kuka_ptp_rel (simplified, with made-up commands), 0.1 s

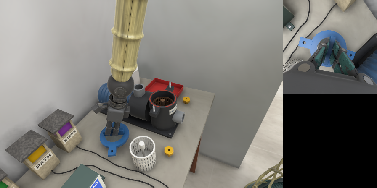R joints 114 15 -6 96 -3 3 2, 786 -432 77, 32 -9 -94, -26 -96 0, 14. Torso joints 819. Base. Camera 737 41 596, -15 -77 -62, -96 27 -11

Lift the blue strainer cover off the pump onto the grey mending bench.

PTP_REL {A1 -0.87, A2 0.14, A3 0.22, A4 -0.66, A5 -0.03, A6 0.18, A7 -0.03}
GRIP(0.3)
